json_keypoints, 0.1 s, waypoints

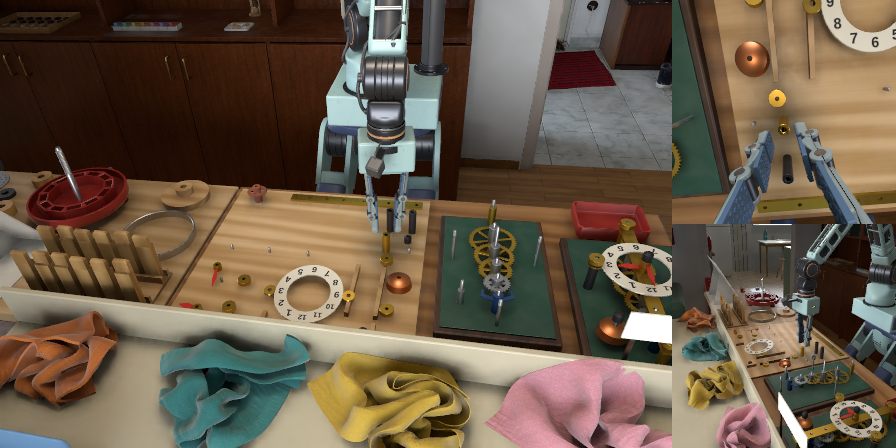R 468 91 82, 0 0 -100, 18 -98 0, 29. Base. Camera 1243 195 681, -77 -20 -61, -21 98 -6
{"arm": {"points": [468.1, 91.1, 202.2, 463.1, 114.9, 82.2, 471.9, 66.7, 82.2]}, "base": [0.0, 0.0, 0.000]}

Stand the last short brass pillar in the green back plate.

{"arm": {"points": [469.6, 91.0, 196.4, 464.9, 114.7, 76.3, 473.6, 66.5, 76.5]}, "base": [0.0, -0.3, 0.000]}
